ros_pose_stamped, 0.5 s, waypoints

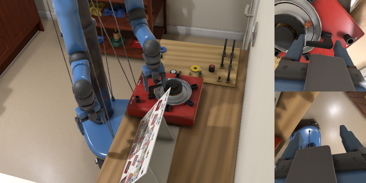R 403 -487 146, 4 -3 -100, -34 -94 2, 94. L 491 -136 139, 7 -5 -100, -65 -76 0, 74. Base. Camera 1166 -1031 1259, -46 52 -71, 80 60 -8
right_pose: {position: {x: 0.4026, y: -0.4871, z: 0.1458}, orientation: {x: 0.985, y: -0.172, z: 0.022, w: 0.014}}
right_gripper: {position: 0.0940}
left_pose: {position: {x: 0.4909, y: -0.1365, z: 0.1393}, orientation: {x: 0.937, y: -0.346, z: 0.040, w: 0.014}}
left_gripper: {position: 0.0745}
base: {forward: 0.0000, left: 0.0000, turn_left: 0.000}

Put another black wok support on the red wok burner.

right_pose: {position: {x: 0.4025, y: -0.4869, z: 0.1460}, orientation: {x: 0.985, y: -0.172, z: 0.022, w: 0.014}}
left_pose: {position: {x: 0.5206, y: -0.0518, z: 0.1972}, orientation: {x: 0.917, y: -0.394, z: 0.057, w: 0.034}}
base: {forward: 0.0001, left: -0.0001, turn_left: 0.000}
